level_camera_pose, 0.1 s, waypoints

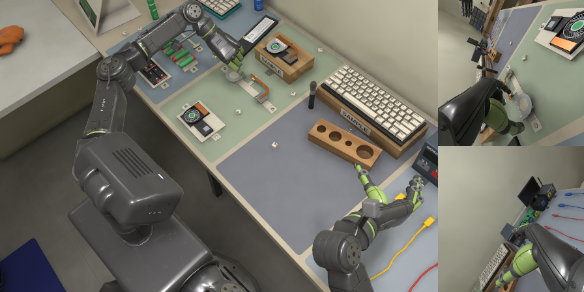R 249 782 399, 15 24 96, 95 24 -20, 96, tips 15 -12 123, 21 106 124, 4 106 125, -13 107 122, -28 104 102. L -74 1017 947, 29 94 20, -60 2 80, 49, tips 15 -3 124, 15 -90 126, 6 -43 75, -10 -40 66, -21 -39 60. Base. Camera 1067, -10 84 53, 99 12 0
R562695350515524596595524480096t500500500i500500500m500500500r500500500l500500500 L481754487529594520440502580049t500500500i500500500m500500500r500500500l500500500 B500500500

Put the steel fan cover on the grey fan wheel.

L482762487529594519440502580049t500499499i500499500l501500499 B500501500
